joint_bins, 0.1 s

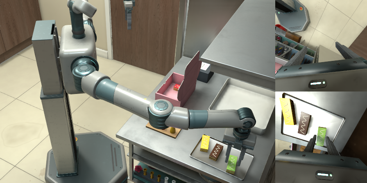R joints 90 48 -86 40 -94 93 -70, 708 -623 881, -1 -1 -100, 88 -48 0, 43. L joints 17 110 -2 126 115 -91 33, 359 483 1037, 0 0 -100, 0 100 0, 128. Torso joints 612. Base. Camera 149 -1517 2040, 11 78 -62, 99 -13 0

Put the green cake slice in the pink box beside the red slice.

127 128 128 128 128 127 128 79 128 128 128 128 128 128 128 255 128 128 128 128
